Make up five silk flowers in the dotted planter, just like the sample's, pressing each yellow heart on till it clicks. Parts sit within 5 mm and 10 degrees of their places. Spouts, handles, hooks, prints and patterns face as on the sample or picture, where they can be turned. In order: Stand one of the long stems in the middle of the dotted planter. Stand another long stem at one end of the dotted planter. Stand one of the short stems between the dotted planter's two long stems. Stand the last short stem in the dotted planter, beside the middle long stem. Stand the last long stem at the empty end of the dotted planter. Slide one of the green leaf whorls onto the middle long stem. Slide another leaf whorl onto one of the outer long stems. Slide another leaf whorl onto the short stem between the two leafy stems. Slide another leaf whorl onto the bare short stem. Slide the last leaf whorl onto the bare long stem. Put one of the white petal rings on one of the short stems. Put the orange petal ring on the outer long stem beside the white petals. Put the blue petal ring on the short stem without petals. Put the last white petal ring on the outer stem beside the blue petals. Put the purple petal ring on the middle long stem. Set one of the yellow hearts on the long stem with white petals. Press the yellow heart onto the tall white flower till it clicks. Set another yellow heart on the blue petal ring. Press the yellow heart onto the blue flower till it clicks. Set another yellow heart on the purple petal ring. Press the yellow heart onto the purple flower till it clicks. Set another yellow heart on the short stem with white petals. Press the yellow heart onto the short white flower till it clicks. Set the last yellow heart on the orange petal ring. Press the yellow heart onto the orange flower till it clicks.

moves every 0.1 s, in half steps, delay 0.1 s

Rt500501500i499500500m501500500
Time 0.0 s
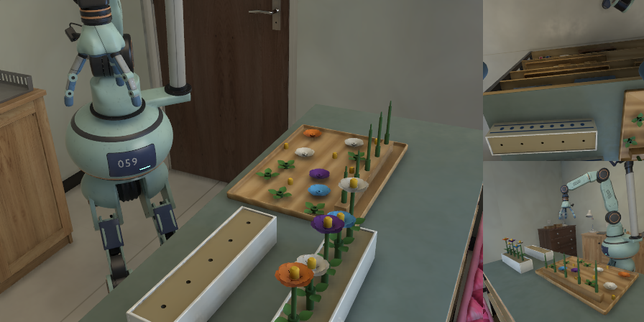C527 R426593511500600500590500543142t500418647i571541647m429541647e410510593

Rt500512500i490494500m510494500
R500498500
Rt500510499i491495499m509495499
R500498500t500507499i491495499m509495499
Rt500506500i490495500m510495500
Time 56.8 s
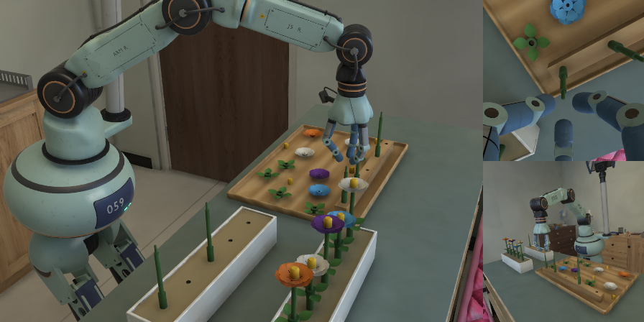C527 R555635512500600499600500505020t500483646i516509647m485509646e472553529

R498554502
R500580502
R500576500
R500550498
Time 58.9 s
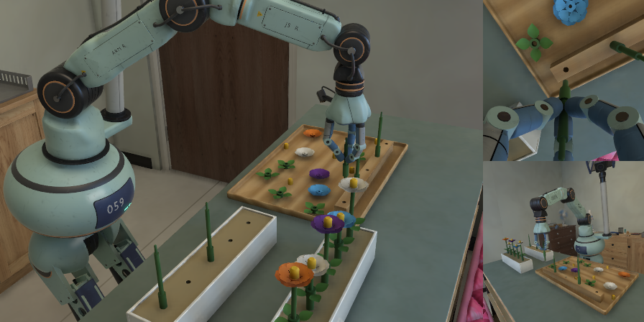C527 R553632510501600500600499505005t500490647i509505646m491505646e470549528

R431454437
R429462435
R427466435
R425468433
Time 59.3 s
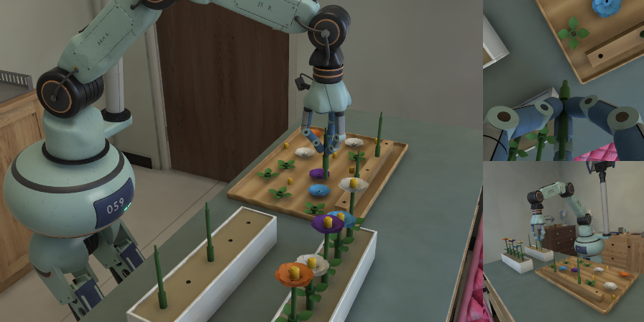C527 R539621497501600500600499505005t500490647i509505646m491505646e458537524

R425470433
R425474433
R425476433
R425480433
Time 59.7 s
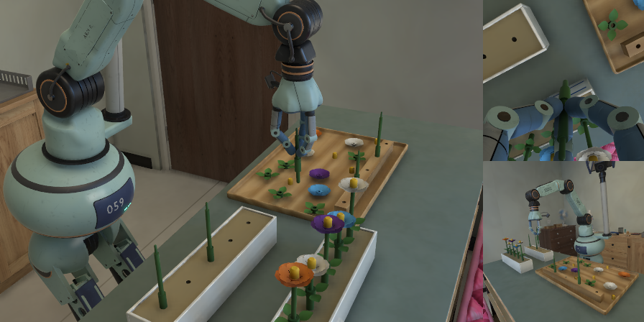C527 R522614482501600500600499505005t500490647i509505646m491505646e447529520

R423482431
R423486431
R423490431
R423496431
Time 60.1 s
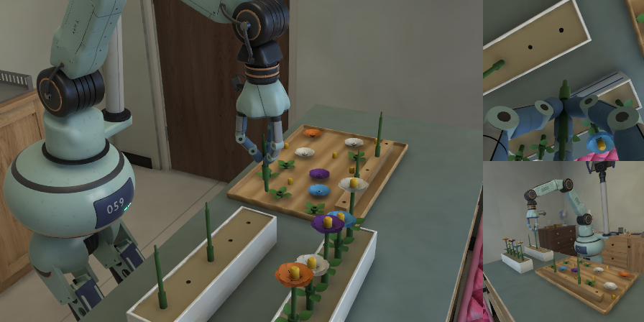C527 R505610467501600501600499505005t500490647i509505646m491505646e438524517

R423500431
R423508429
R423518431
R429532435
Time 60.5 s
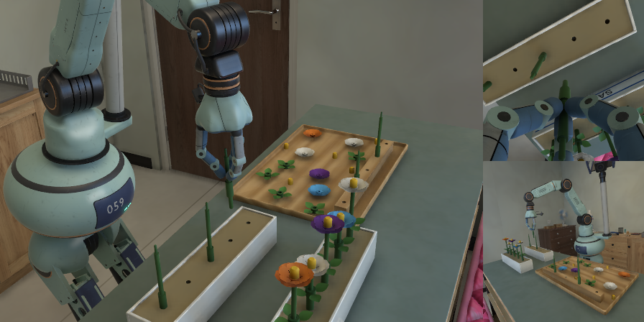C527 R488610452501600501600499505005t500490647i509505646m491505646e432523512

R433544441
R443564451
R458576463
R478572478
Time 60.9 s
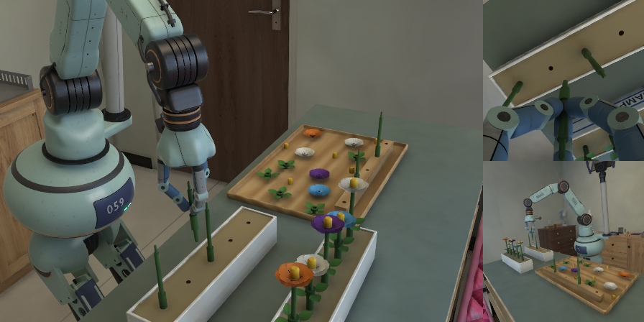C527 R474620439501600501600499504005t500490647i509505646m491505646e429525505

R490558490
R498532498
R500510500
hold
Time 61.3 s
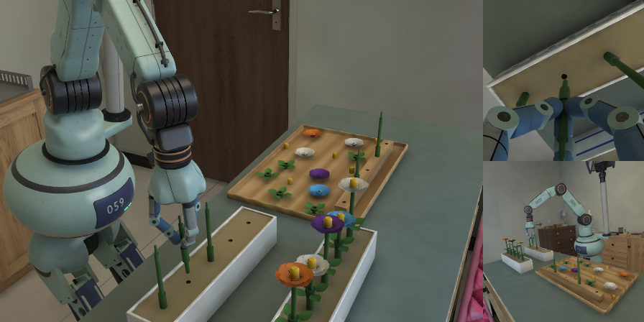C527 R470633436500600501600500505005t500490647i509505646m491505646e431529501

hold
R502506500498500504500
R504514500498500508500
R504516500498500506500
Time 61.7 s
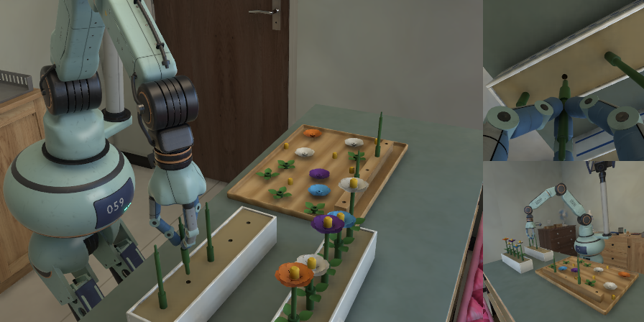C527 R470633436499600500600501504005t500490647i509505646m491505646e431529501

R500514500
R498510502
hold
hold
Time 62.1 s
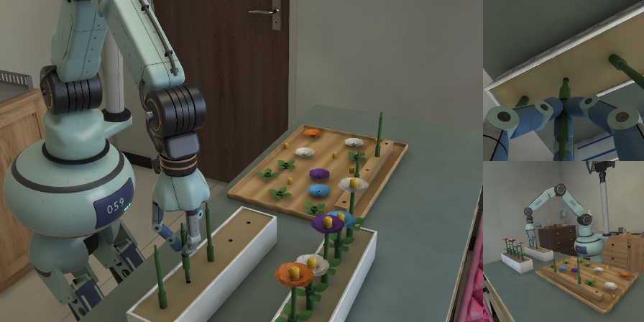C527 R471636436496600499600504504005t500490647i509505646m491505646e432530500

hold
hold
R500504498
R500512498
R500518500
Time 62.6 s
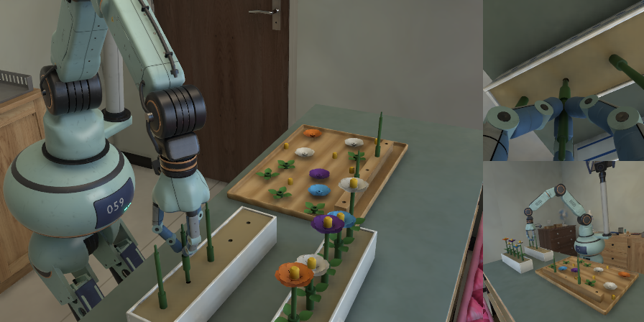C527 R471637436497600499600503504005t500490647i509505646m491505646e433530500

R500526500
R500530500
R502526500
R500518502t500504498i496498499m505499498
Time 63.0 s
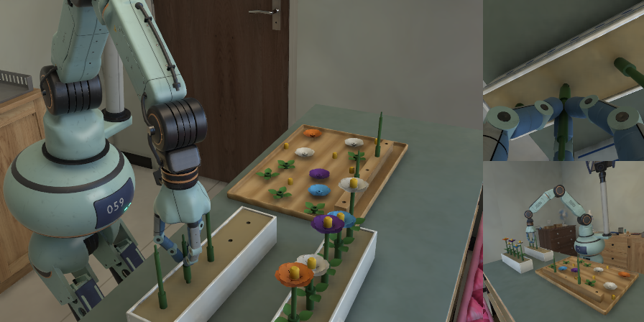C527 R471643435497600499600504504005t500490647i509505646m491505646e434532498

R500510500
hold
hold
R500502500t500502498i497498498m504498498
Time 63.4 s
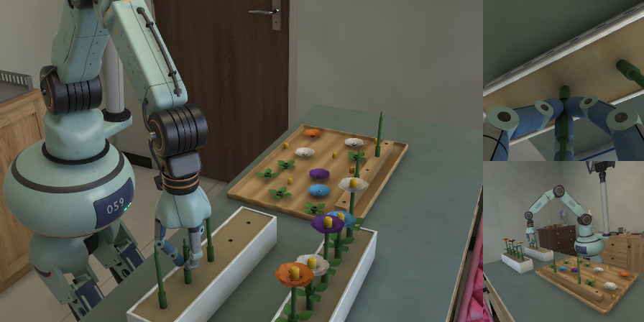C527 R471645436497600499600503504005t500491646i509505647m491506646e434533497

Rt500501499i499499499m501499499
Rt500499500i501501500m499501500
R500496500t500497500i503502500m497502500
R500474500t500495500i505503500m496503500
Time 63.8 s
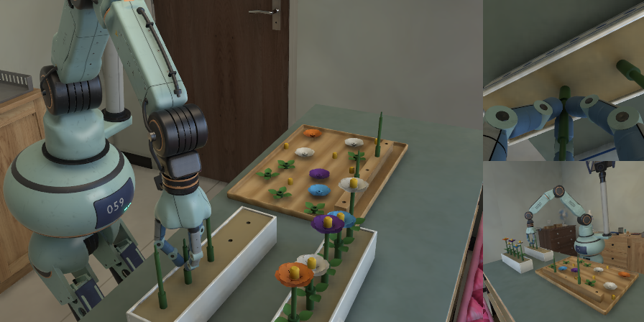C527 R471645436497600499600503504007t500490646i510506647m490507646e434533497

R500446500t500493500i506503500m494503500
R500420500m496502500
R502406502i502501500
R510408512
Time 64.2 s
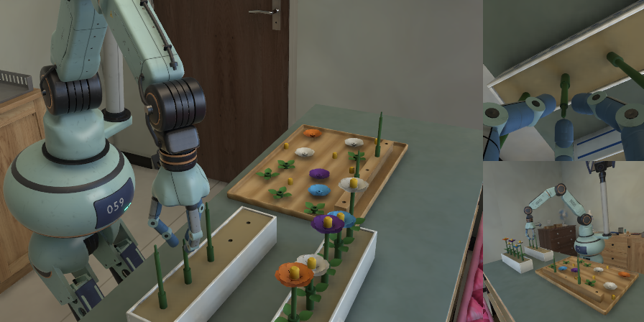C527 R471631436497600499600503504019t500483646i515509647m485509646e432529501

R522420524
R547452545
R565482565502498500500
R575498575
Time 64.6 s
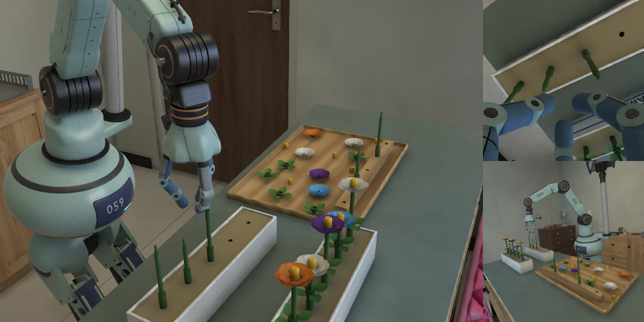C527 R478617443497600499600503505020t500482646i515509647m484510646e430525507

R575504575500498498500
R575506573500496498500
R573508573
R573510573502498498500
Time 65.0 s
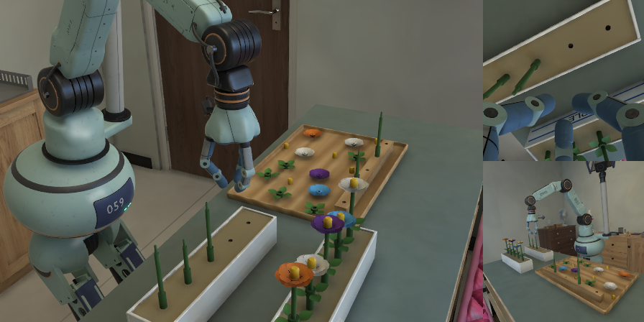C527 R495618460497600499600503507020t500482646i515509647m484510646e435524514

R573510573502496498500
R573508573
R575510575502498498500
R575512575502496498500
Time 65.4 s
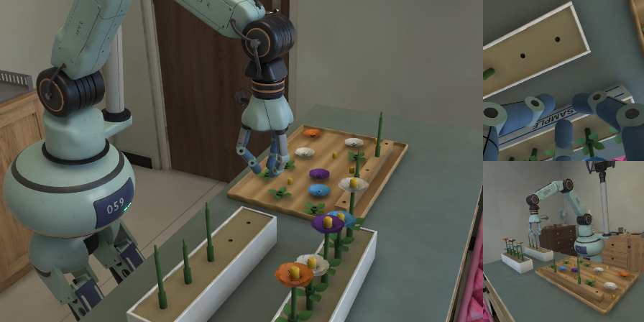C527 R511620476498600499600503509020t500482646i515509647m484510646e442526518

R573512573
R573512573500498498500
R573512573500496498500
R573514573502496498500
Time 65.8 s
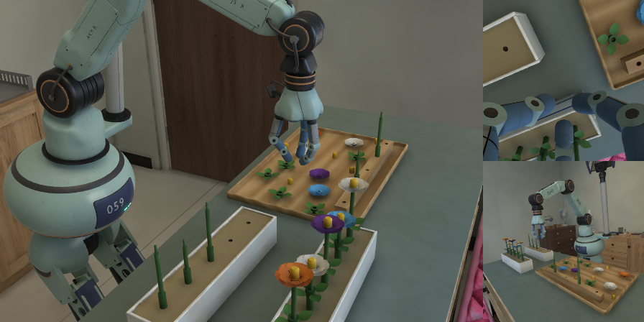C527 R527623492498600499599502511020t500482646i515509647m484510646e450531522

R573516573
R573516573502498498500
R573516573500496498500
R573518573500496498500
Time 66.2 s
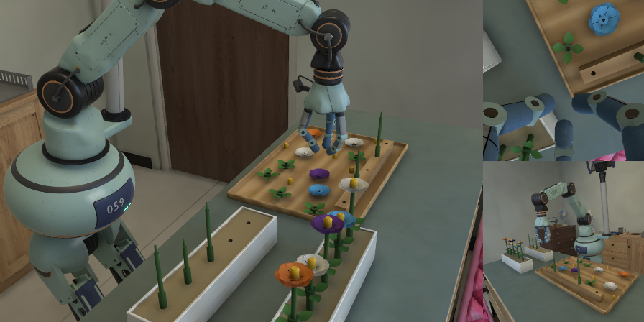C527 R543626508499600500599501513020t500482646i515509647m484510646e461539527

R573520573500496498500
R571522571
R567522567502498498500
R555524553502498498500
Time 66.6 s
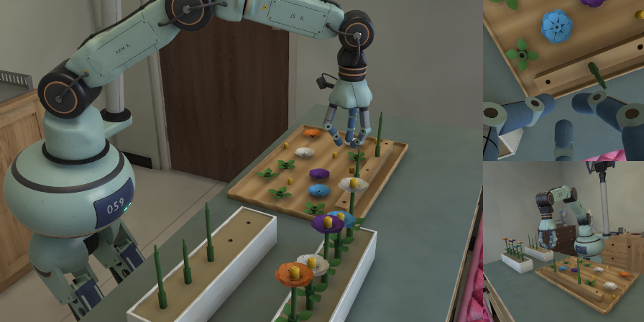C527 R559630524499600499599501516020t500482646i515509647m484510646e472552534

R536522538
R518514518
hold
hold
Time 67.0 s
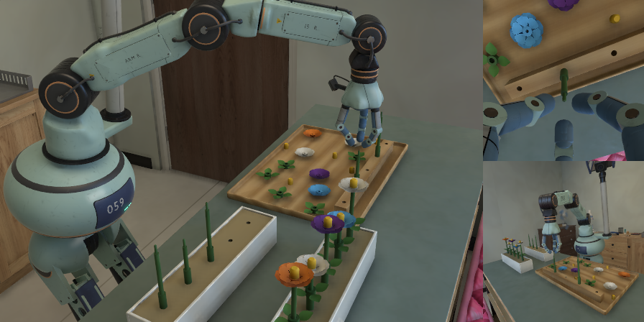C527 R565634531500600500599500516020t500482646i515509647m484510646e479563538

hold
R502508500
R504524498500498500500
R502556498
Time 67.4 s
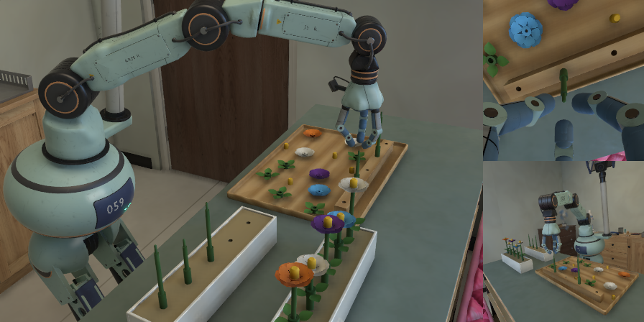C527 R566635531500600500599500517020t500482646i515509647m484510646e479564538

R500582498
R500572500
R500550500
R500524500500500498500
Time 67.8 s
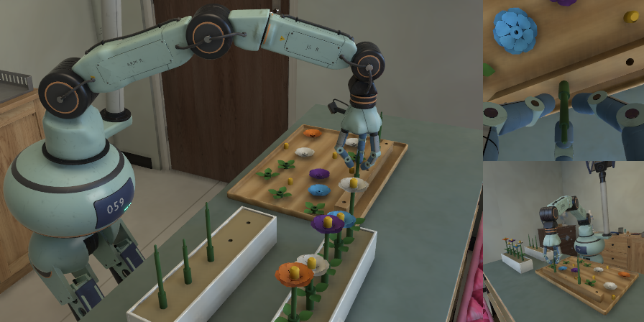C527 R566650531500600500599500517020t500482646i515509647m484510646e481568538

R500508500
hold
Rt500504500i496498500m503498500
R500500500
Ri496498500m503498500
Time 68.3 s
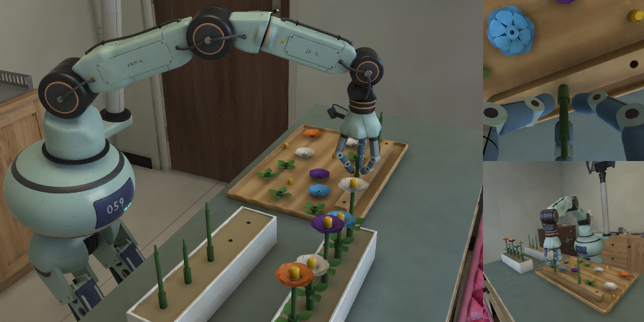C527 R566652531500600500599500517019t500483646i515509647m485509646e481569538

Rt500504500i496497500m504497500
Ri496498500
Rt500504500m504498500
Rt500501500i497498499m503498499
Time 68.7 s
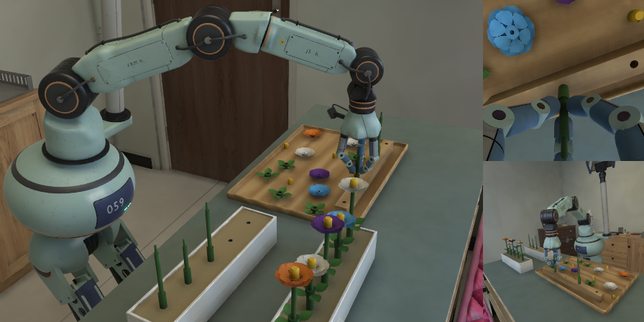C527 R566652531500600500599500517010t500488646i511506647m488507646e481569538

Rt500503499i495497497m504497498
R500496500
R500472500t500504498i495497497m505498497
R500444500m505498498
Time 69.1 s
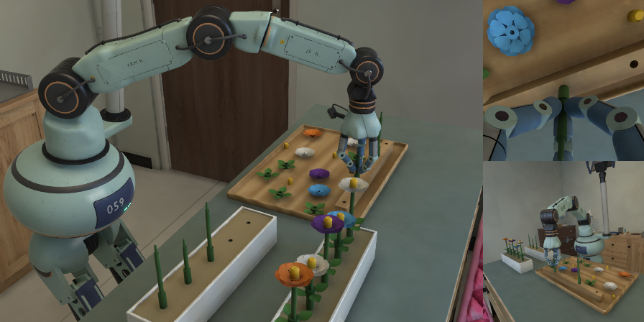C527 R566652531500600500599500517005t500489646i508505646m490505646e481568538

R500418500
R494406496
R470420474
R439452449
